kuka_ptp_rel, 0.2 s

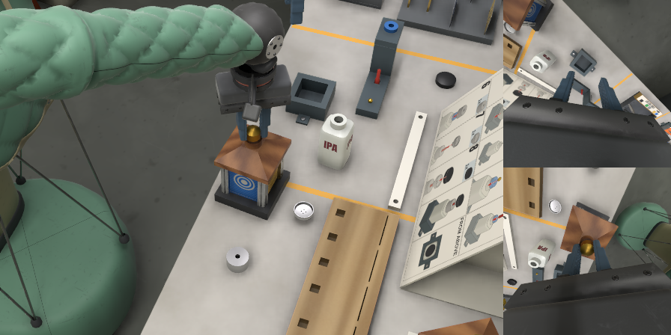R joints 140 25 -132 116 -53 61 126, 643 -48 966, 0 0 -100, -87 -49 0, 24. L joints 114 50 -92 117 -70 97 -86, 642 185 1042, 1 0 -100, -44 90 0, 46. Torso joints 481. Camera 886 -810 1873, -19 59 -78, 95 31 0

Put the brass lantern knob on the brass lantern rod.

R: PTP_REL {A1 2.38, A2 -2.03, A3 -3.06, A4 -0.02, A5 2.98, A6 -2.44, A7 13.46}
R: GRIP(0.0)
L: PTP_REL {A1 0.03, A2 -0.06, A3 0.01, A4 -0.06, A5 0.04, A6 0.04, A7 0.00}
